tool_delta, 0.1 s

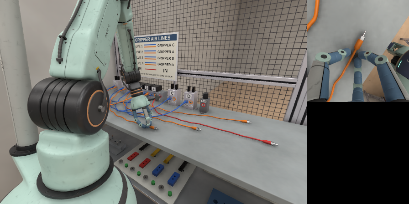R -40 347 626, 26 94 -23, -55 -5 -84, 15, tips 0 -27 147, 9 5 147, -8 5 147. Base. Camera 366, -1 34 94, 100 2 0

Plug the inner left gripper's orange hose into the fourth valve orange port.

R497500508500500500501i500500500m500500500 B500500500
